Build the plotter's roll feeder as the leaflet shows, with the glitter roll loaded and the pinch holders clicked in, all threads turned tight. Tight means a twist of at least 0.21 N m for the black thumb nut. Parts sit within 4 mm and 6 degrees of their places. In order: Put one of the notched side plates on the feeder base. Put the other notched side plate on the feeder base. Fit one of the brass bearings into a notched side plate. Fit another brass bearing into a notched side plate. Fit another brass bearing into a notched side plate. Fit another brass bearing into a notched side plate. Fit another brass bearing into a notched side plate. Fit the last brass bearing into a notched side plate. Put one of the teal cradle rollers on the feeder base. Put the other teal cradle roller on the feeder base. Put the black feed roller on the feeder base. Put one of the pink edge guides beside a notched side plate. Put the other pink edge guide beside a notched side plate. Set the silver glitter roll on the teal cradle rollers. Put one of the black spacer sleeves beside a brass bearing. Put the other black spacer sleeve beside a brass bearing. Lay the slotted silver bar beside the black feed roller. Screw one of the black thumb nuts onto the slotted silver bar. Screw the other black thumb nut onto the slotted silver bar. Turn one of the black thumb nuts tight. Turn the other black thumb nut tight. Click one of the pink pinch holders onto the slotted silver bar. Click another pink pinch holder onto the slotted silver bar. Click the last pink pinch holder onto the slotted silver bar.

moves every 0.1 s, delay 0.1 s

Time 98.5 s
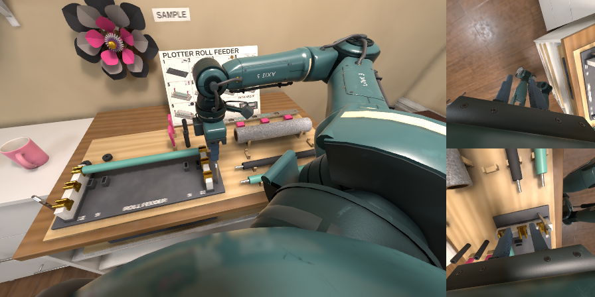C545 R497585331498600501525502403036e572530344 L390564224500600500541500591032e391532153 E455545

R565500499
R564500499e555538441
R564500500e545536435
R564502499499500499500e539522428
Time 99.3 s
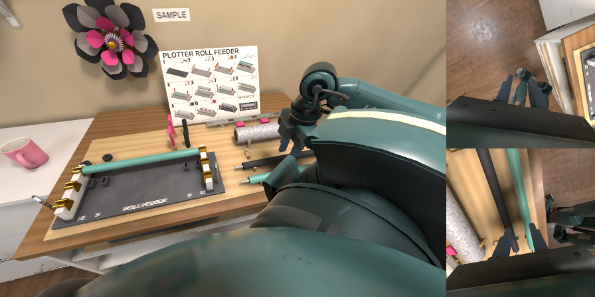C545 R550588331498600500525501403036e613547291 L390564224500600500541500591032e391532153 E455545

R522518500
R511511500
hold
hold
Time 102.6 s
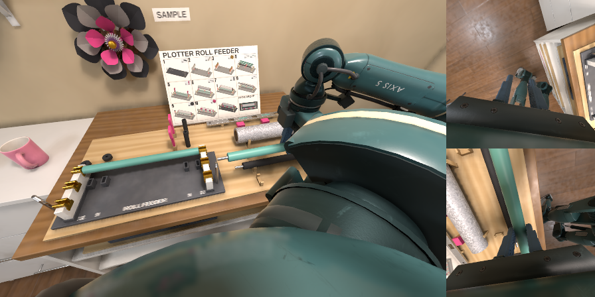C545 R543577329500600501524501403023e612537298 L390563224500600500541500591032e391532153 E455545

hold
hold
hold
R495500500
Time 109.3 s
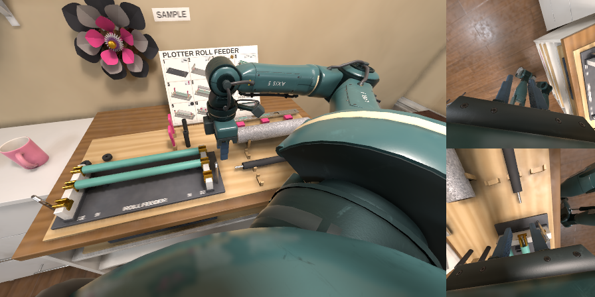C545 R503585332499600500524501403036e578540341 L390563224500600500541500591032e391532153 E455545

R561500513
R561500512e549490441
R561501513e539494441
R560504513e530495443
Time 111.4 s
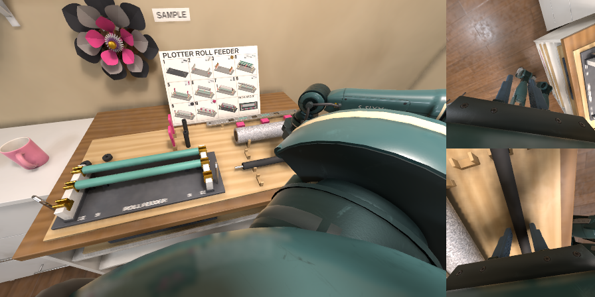C545 R557605344499600501524501403036e613531295 L390564224500600500541500591032e391532153 E455545

hold
R500500500500500500464
hold
hold
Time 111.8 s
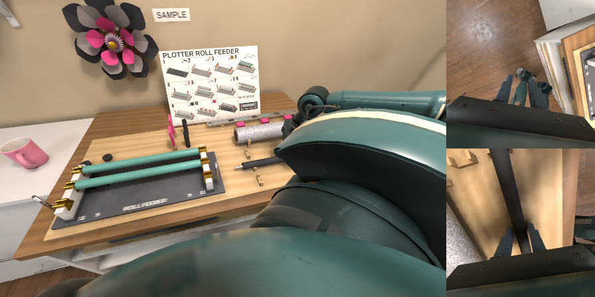C545 R557605344499600501524501403027e613531295 L390564224500600500541500591032e391532153 E455545

hold
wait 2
R500494500
R500486500e501503496
R500474500e502502493
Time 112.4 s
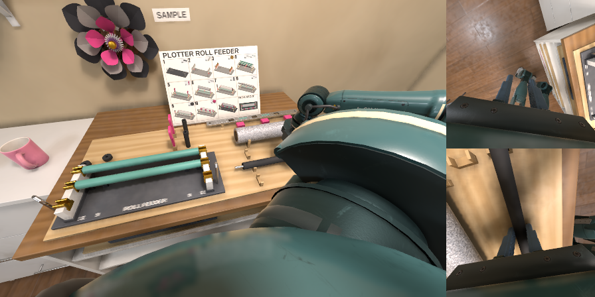C545 R557604344499600501524501403023e613531295 L390564224500600500541500591032e391532153 E455545

R500463499e501502494
R497457498e500501498
R492456498e499500504
R483457495e496501514
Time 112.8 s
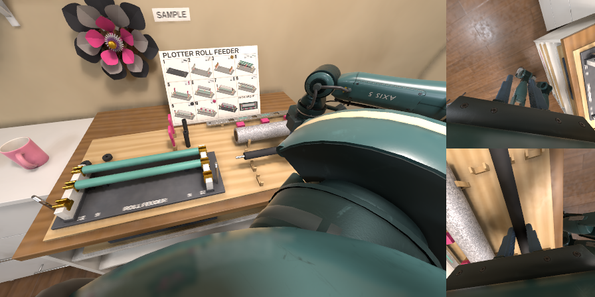C545 R557588343499600501524501403023e613532293 L390564224500600500541500591032e391532153 E455545

R473460491e494503523
R463470488e488503535
R456481486
R453491485
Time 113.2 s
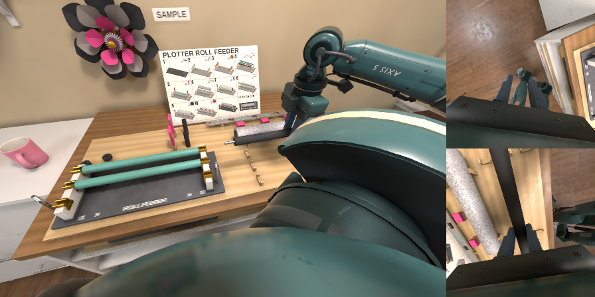C545 R546573340499600501524501403023e610533302 L390563224500600500541500591032e391532153 E455545

R452497484
R452500484
R452500485
R452500485
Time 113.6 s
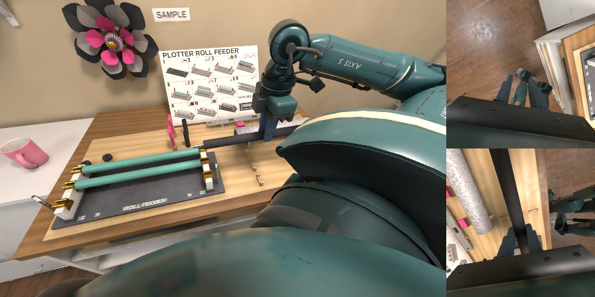C545 R526571333500600501524501403023e599534322 L390563224500600500541500591032e391532153 E455545

R452499485
R452499484e444508539 Le500501500
R452500484
R452499485
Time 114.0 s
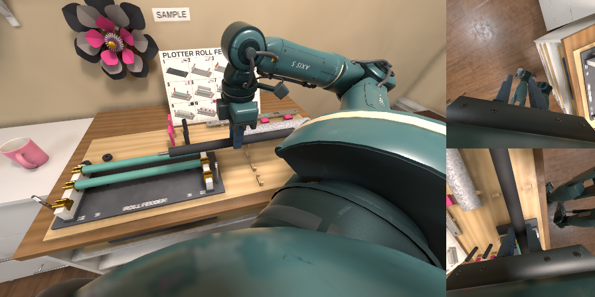C545 R506571326500600501524501403023e577539342 L390564224500600500541500591032e391533153 E455545

R452499484e440500521
R452499484e445491514 Le500501500
R453499484e447484508
R453499485e448487504
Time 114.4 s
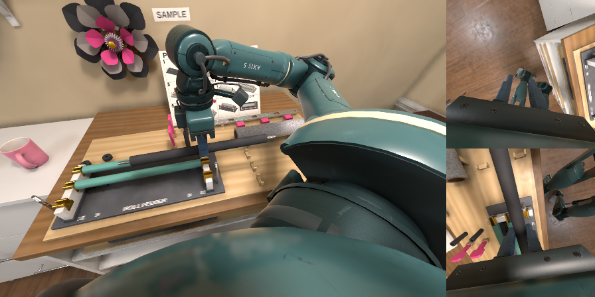C545 R483571319500600501524501403023e545536351 L390563224500600500541500591032e391533153 E455545

R452499485e447492500
R452500484e451490497
R453500484e454486493
R455499486e458489491
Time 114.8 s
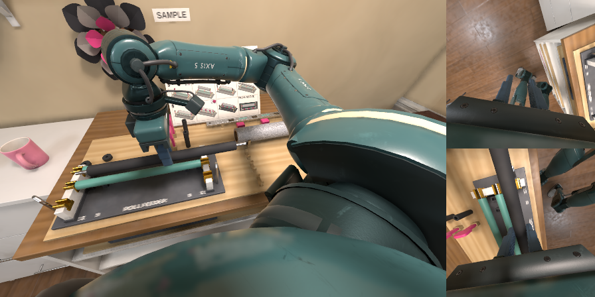C545 R463572312500600501524501403023e523532350 L390564224500600500541500591032e391533153 E455545

R460501488e463495490
R469508491e473502492
R479517493e483507495
R490526497
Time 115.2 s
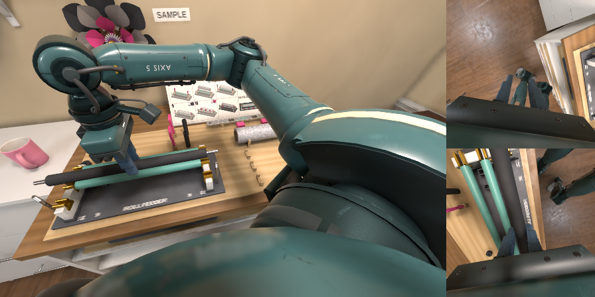C545 R449573307500600501524501403023e511531347 L390564224500600500541500591032e391533153 E455545

R497530499
R500525500
R500515500
R500507500
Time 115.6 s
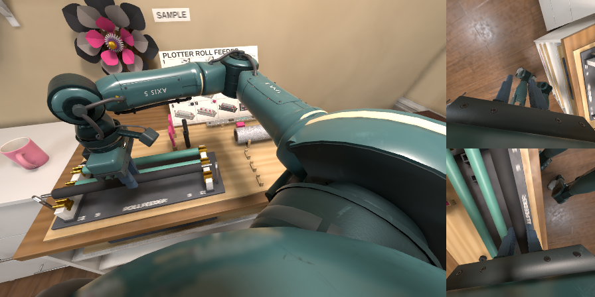C545 R446585306499600501524501403023e509536346 L390564224500600500541500591032e391533153 E455545

hold
hold
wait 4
R500502500499500501500
R501505500
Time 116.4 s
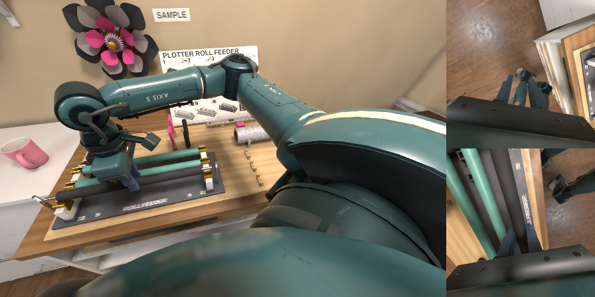C545 R446587306499600501524501403023e509538346 L390564224500600500541500591032e391533153 E455545

R501508501
R500510501
R500512500
R500513499
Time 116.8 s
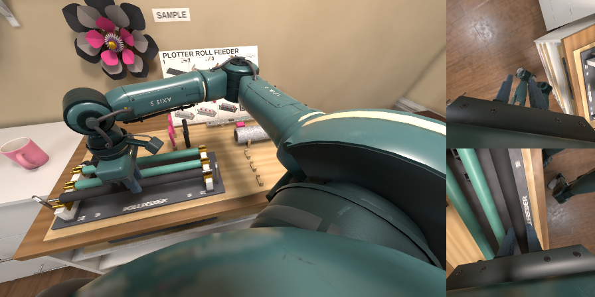C545 R446590306498600500524501403023e510540347 L390564224500600500541500591032e391533153 E455545

R500511500
R500507500
R500503500
hold
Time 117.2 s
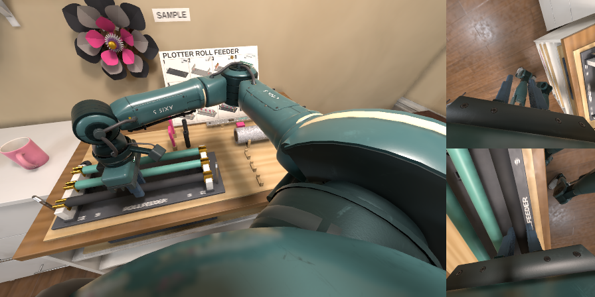C545 R446595306499600500524500403023e510542347 L390564224500600500541500591032e391533153 E455545

R500500500
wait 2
R500500500499499501510
R500500500499499501509
R500500500500500501500
